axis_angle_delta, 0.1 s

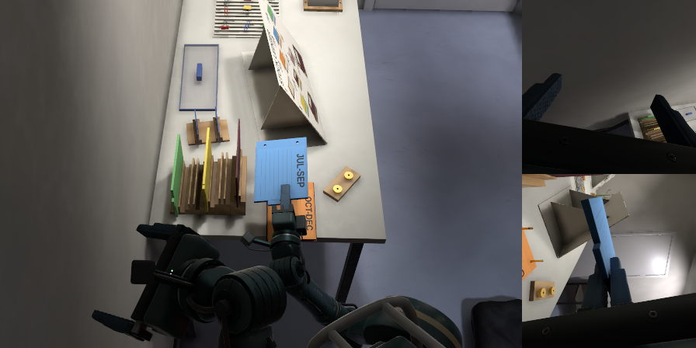R 432 -400 208, 49 -87 -2, 17 8 98, 5. L 411 91 651, 85 4 -52, 16 -97 17, 110. Base. Camera 99 300 1331, 29 -51 -81, -86 -51 1

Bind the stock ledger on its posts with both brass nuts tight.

right position: -1.6 -2.0 -6.2; rotation: 0.91 -0.42 0.00 8.6; gripper: 0.0
left position: 0.0 0.0 0.0
base: 0.0 0.0 0.0
